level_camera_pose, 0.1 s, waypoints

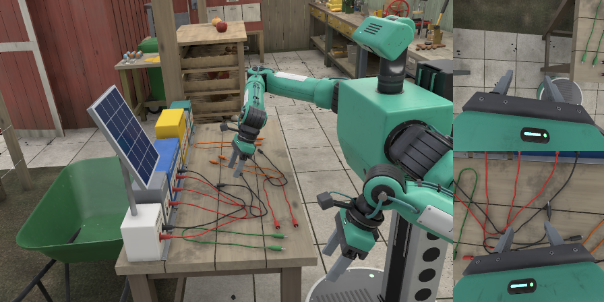R -24 665 1215, -41 91 -10, -25 0 97, 66. L 178 576 616, -42 91 6, 13 0 99, 66. Base. Camera 1610, -3 44 90, 100 8 0
R494666554459591490475500597066 L544644404458591506513500599066 B500500500

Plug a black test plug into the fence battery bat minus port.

R488670567459591490474499597066 L544644404458591505512500599066
